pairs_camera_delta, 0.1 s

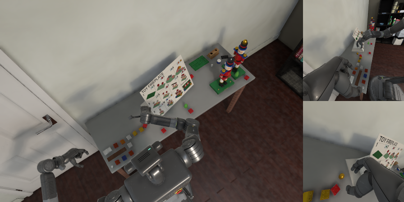R -58 107 1673, 1 46 89, -7 -88 46, 46, tips 15 16 124, 24 77 125, 6 77 125, -10 41 66, -21 39 60. L -399 346 1328, 55 50 67, -29 86 -41, 39, tips 15 -9 124, 15 -84 125, 6 -43 74, -10 -40 66, -22 -39 60. Base. Camera 1684, -8 -45 -89

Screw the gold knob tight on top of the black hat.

R: position x=-8 y=+0 z=+33 rotation rx=+1.3 ry=+6.5 rz=+8.3 grip=+1 thumb thumb_x=+0 thumb_y=+0 thumb_z=+0 index index_x=+0 index_y=+0 index_z=+0 middle middle_x=+0 middle_y=+1 middle_z=+0 little little_x=+0 little_y=+0 little_z=+0 | L: grip=-1 thumb thumb_x=+0 thumb_y=+0 thumb_z=+0 index index_x=+0 index_y=-1 index_z=+0 middle middle_x=+0 middle_y=+0 middle_z=-1 ring ring_x=+0 ring_y=+0 ring_z=+0 little little_x=+0 little_y=+0 little_z=+0
